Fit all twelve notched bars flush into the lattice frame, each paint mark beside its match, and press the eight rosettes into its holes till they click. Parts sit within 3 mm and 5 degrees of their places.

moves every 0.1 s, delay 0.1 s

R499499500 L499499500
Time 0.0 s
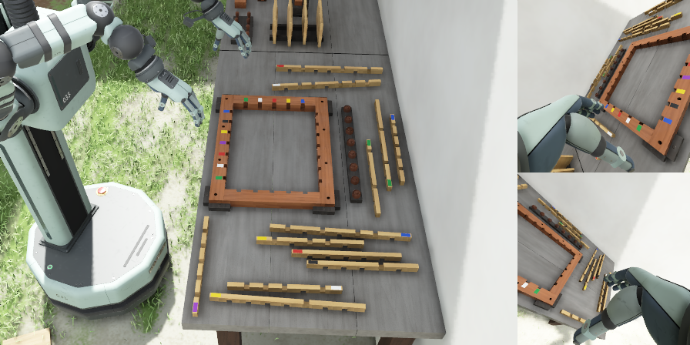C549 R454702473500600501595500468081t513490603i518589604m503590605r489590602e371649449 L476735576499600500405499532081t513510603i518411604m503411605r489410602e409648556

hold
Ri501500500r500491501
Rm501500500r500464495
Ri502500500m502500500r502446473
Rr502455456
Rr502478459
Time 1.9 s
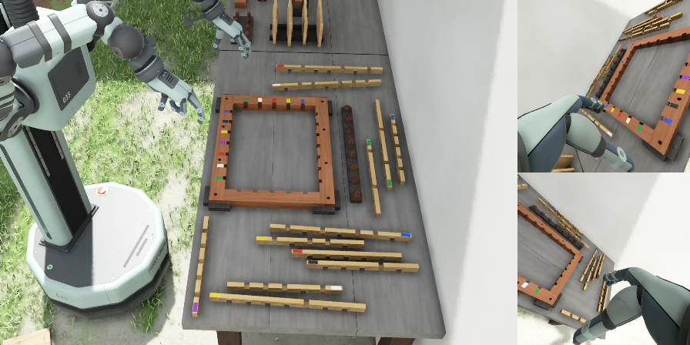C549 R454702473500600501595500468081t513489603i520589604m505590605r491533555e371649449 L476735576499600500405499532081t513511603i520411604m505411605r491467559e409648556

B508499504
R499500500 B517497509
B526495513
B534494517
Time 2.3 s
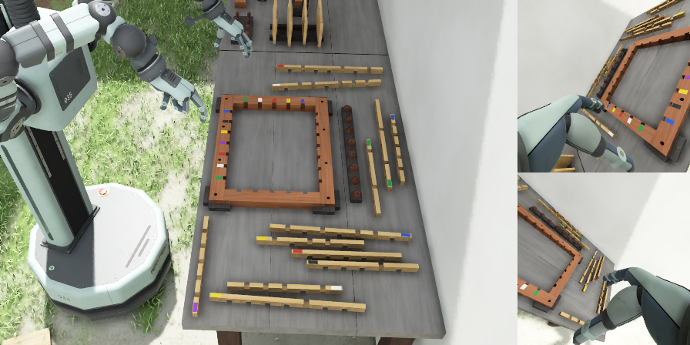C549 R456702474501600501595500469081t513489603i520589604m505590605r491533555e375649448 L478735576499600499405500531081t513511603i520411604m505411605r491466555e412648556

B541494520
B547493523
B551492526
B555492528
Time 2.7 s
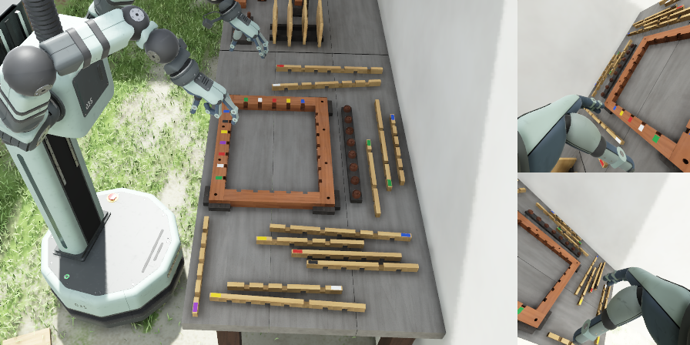C549 R476703472500600501597500475081t513489603i520589604m505590605r491533555e395649442 L491735576499600500403499526081t513511603i520411604m505411605r491466555e426648552

B557492529
B559491529
B558491529
B557492529
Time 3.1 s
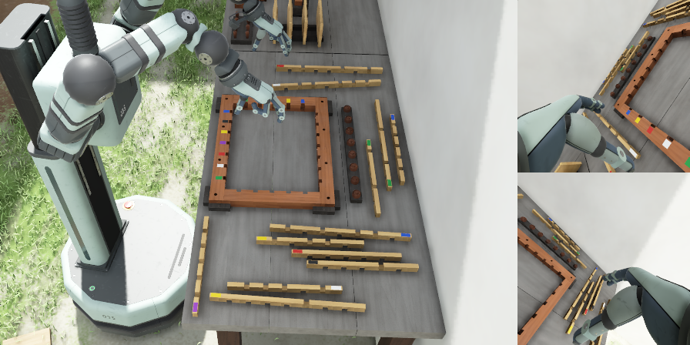C549 R502703473500600501599500483081t513489603i520589604m505590605r491533555e424649436 L508735577499600500402499517081t513511603i520411604m505411605r491466555e445648548

B554492527
B550493525
B545493523
B539494520
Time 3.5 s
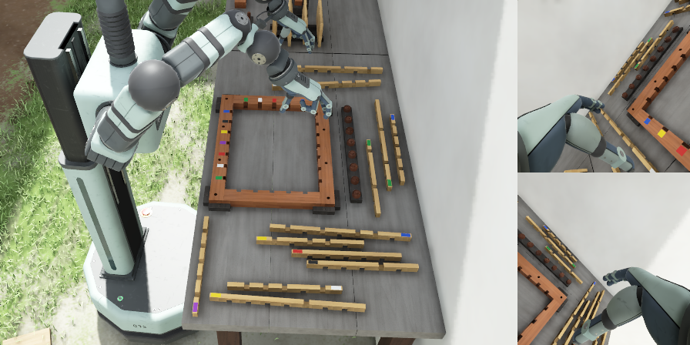C549 R528703476500600501600500491081t513489603i520589604m505590605r491533555e452649433 L526735580499600499400499509081t513511603i520411604m505411605r491466555e465648546

B532495516
B523496511
B515497507
B507499504
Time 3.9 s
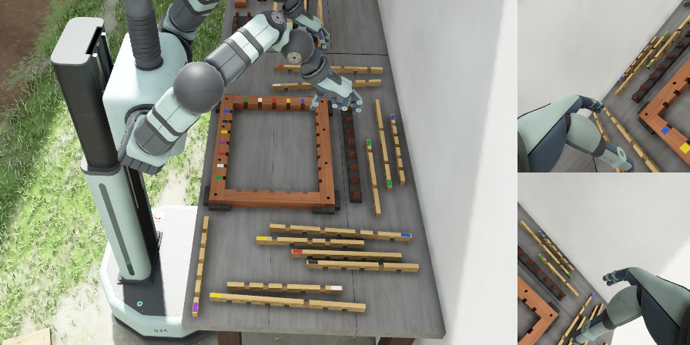C549 R543703478500600501600500496081t513489603i520589604m505590605r491533555e470648432 L536735583499600499400499505081t513511603i520411604m505411605r491466555e476648546

hold
hold
hold
hold
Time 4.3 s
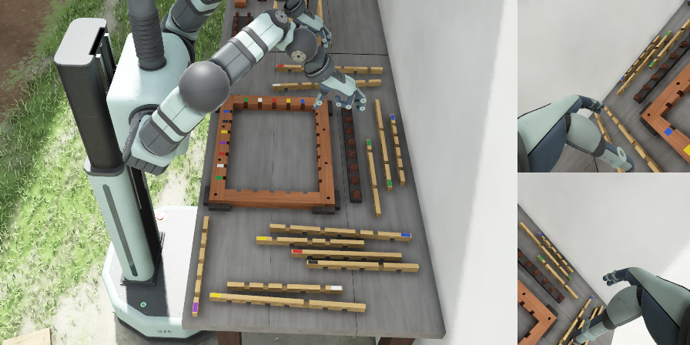C549 R544702479500600501600500497081t513489603i520589604m505590605r491533555e472648432 L536735584499600499400499504081t513511603i520411604m505411605r491466555e478648546

hold
hold
hold
hold
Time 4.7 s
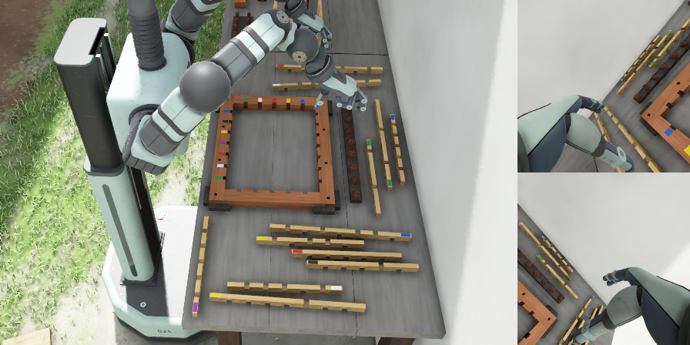C549 R545703479500600501600500496081t513489603i520589604m505590605r491533555e472649432 L537735583499600499400499504081t513511603i520411604m505411605r491466555e478648546

R497504492500499500500t500503501i500494501m500497500 L504502494t500497501i500506501m500503500
R495510484500497500500t500506501i500491501m500493500 L511506487500500499500t500494501i500509501m500507500
R493516473500496500500t500509501i500489501m500490500 L519510478500500498500t500491501i500511501m500510500
R491520464500494500500t500511501i500489500m500489500 L525513472500500498500t500489501i500511500m500511500e508507494
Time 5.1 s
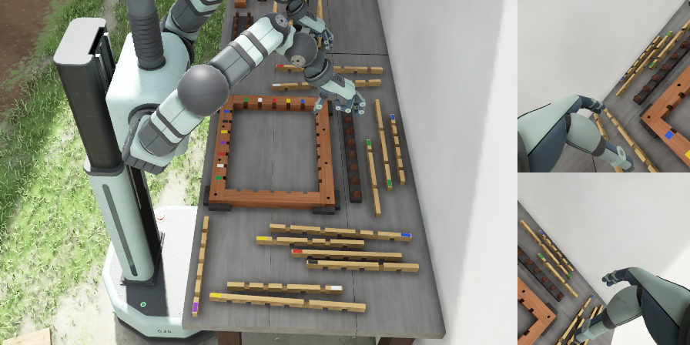C549 R544705476500600501600500498081t513492604i520583605m505587605r491533555e472650428 L539737581499600499400500504081t513508604i520417605m505413605r491466555e479649544

R488525456500493500500t500511500i500489500m500489500 L531517466500501497500t500489500i500511500m500511500e507505500
R486529452501492500500t500511500i500489500m500489500 L534518463500501496500t500489500i500511500m500511500e509505504
R485531450501491500500t500510500i500489500m500489500 L537520460500500497500t500490500i500511500m500511500e513508508
R485531449500491500500t500511500i500489500m500489500 L538520459500500497500t500489500i500511500m500511500e517511508
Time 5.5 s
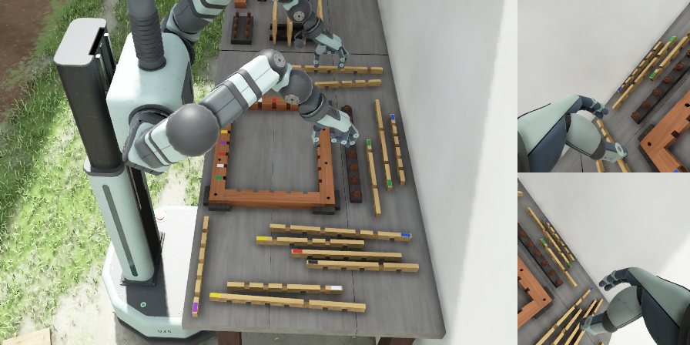C549 R540715459500600501600500508054t513505605i520570606m505573605r491533555e467658410 L552744568503600499400503505054t513495605i520430606m505427605r491466555e483651543

R486531449500491500500t500511500i500489500m500488500 L538520459500500496500t500489500i500511500m500512500e521517505
R486531449500491500500t500510500i500494500m500488500 L538521460500500496500t500490500i500506500m500512500e524523497
R485531449500491500500t500510500i500494500m500495500 L538521459499501496500t500490500i500506500m500505500e526527495
R485531449500491500500t500504500m500495500 L538521459499501496500t500496500m500505500e525531491
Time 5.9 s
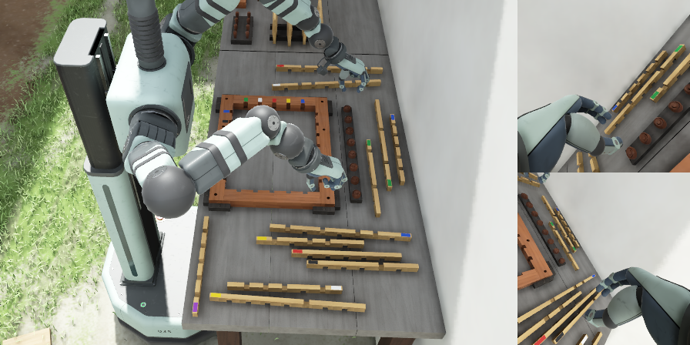C549 R534730434500600502597499522027t513518605i520557606m505558605r491533555e453680387 L571753549508600499400508505027t513482605i520443606m505442605r491466555e493661544

R486530451500491500500t500504500 L538521460500500496500t500496500e525534493
R487529453500491500500t500504499i500497499m500497499e478549485 L537521460500500496500t500496499i500503499m500503499e524538492
R488526458500493500500t501512497i499494498m500494498r500501498 L537520461499501496500t501488497i499506498m500506498r500500498e522542490
R489522464499494500500t500501500i500501500m500499500r500501500 L536520462499501497500t500499500i500499500m500501500r501500500e521547491
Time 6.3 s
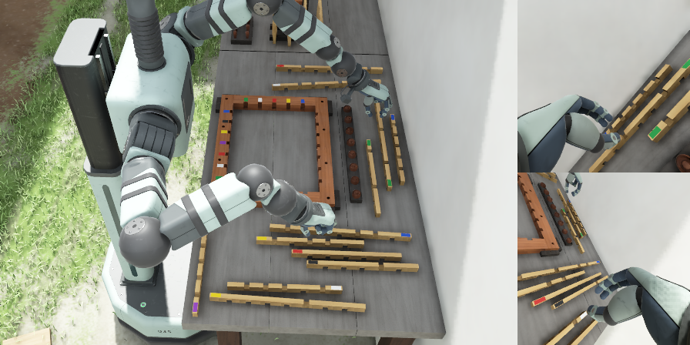C549 R529742415500600503594499533019t513523605i520554605m505555605r491533555e445697380 L586761534512599499401512505019t513477605i520446605m505445605r491466555e501671542

R492515474499495500500m500501501r500500501 L530519468500500497500m500499501r500500501e518546492
R494510483500496500500 L523519476500500497500m500497501r500500501
R496504492i500501500 L513518486i500499500
L506516494
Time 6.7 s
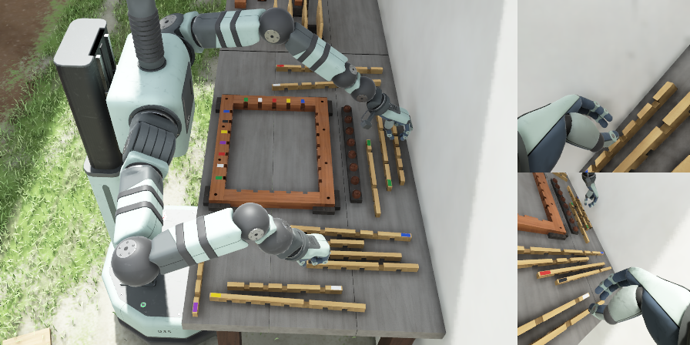C549 R526750403500600502592499540017t513525604i520554605m505554605r491534556e440706378 L600770520516599499401516505017t513475604i520446605m505446605r492466555e508689538

L501509499
R499499501 L499503501
hold
hold
